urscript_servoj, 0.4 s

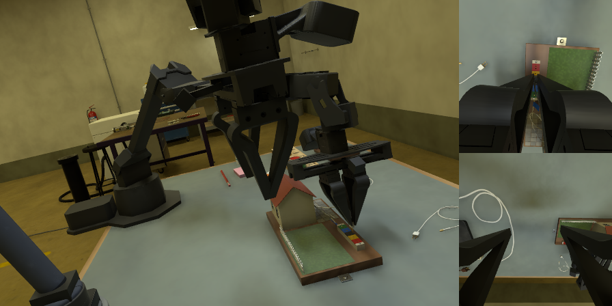R joints 61 10 81 -1 88 62, 264 -111 1007, 2 1 -100, 2 100 1, 66. L joints 50 47 50 7 78 133, 417 17 858, -2 -15 -99, -100 10 1, 4. Camera 196 -403 1109, 14 96 -24, 96 -20 -22
servoj([1.0621, 0.1693, 1.4113, -0.0170, 1.5433, 1.0795]) # right
rq_move(0) # right
servoj([0.8641, 0.8120, 0.8654, 0.1145, 1.3670, 2.3208]) # left
rq_move(240) # left

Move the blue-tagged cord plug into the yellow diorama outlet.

servoj([0.8640, 0.8119, 0.8837, 0.1147, 1.3429, 2.3186]) # left
rq_move(255) # left
